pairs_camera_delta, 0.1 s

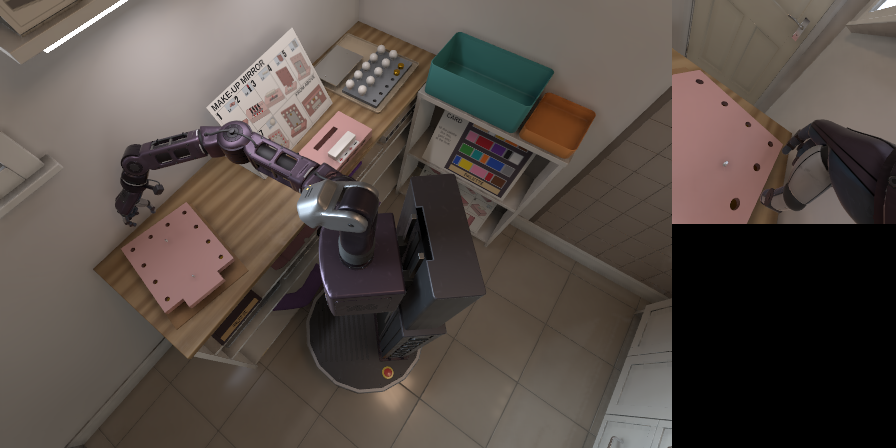R -565 -20 1009, 3 43 90, -74 62 -27, 33, tips 12 8 104, 13 70 105, 5 37 62, -8 34 55, -18 33 50. Base. Camera 1817, -4 -43 -90

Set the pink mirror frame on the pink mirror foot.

position x=+1 y=+9 z=+19 grip=-1 thumb thumb_x=+0 thumb_y=+0 thumb_z=+0 index index_x=+0 index_y=+0 index_z=+0 middle middle_x=+0 middle_y=+0 middle_z=+0 ring ring_x=+0 ring_y=+0 ring_z=+0 little little_x=+0 little_y=-1 little_z=+0 | base forward=+0 left=+0 turn_left=+0.0
